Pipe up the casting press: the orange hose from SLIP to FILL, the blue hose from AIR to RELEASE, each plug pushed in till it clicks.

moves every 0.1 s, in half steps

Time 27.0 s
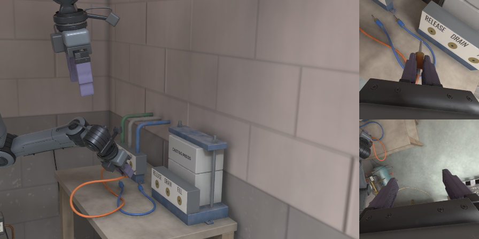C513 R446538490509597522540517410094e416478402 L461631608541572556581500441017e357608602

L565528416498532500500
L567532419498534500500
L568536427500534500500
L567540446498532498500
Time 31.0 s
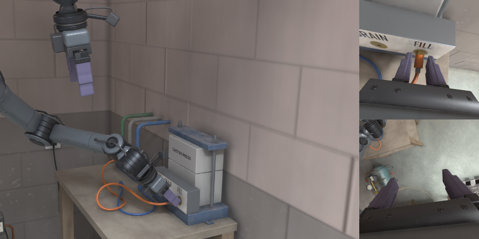C513 R446538490509597522540517410094e416478402 L500647592561572533548499412032e387593611

L495496497
L487482492
L474466490500498500500
L459452496500492500500
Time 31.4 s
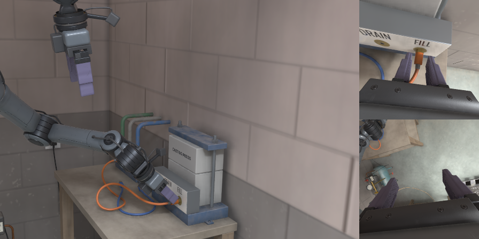C513 R446538490509597522540517410094e416478402 L498644590561572533548499412032e385593611

L449452509500484500500
L449468538500474500500
L452486562500466500500
L456494573502462500500
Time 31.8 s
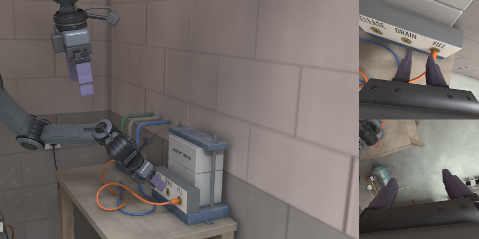C513 R446538490509597522540517410094e416478402 L486635597555572543563499422032e378597610

L456496573502462502500
L456498571500462502500
L454500571500462500500
L454500571500462500500
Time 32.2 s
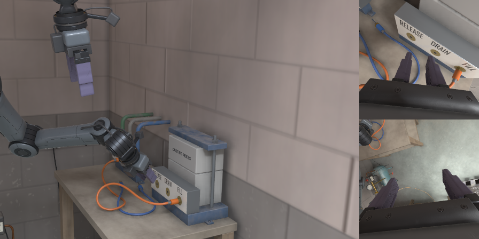C513 R446538490509597522540517410094e416478402 L476634613540572557582499443032e372602607

L456500571500462500500
L456502569502462500500
L454504569502462502500
L454508569500462502500
